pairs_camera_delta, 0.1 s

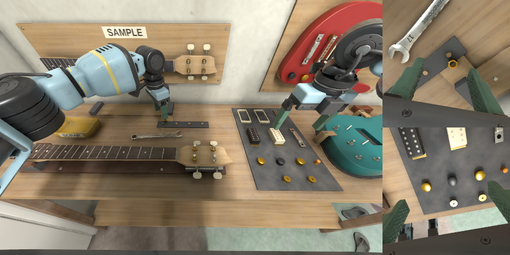R 311 -7 394, 0 69 72, 100 1 -1, 110. L -127 -66 566, 0 69 72, -59 -58 56, 60. Base. Camera 1296, 0 -69 -72

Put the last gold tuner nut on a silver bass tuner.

R: position x=+0 y=+0 z=+0 grip=-1 | L: position x=-9 y=+3 z=+15 rotation rx=+0.3 ry=-4.2 rz=-4.4 | base forward=+0 left=+0 turn_left=+0.0
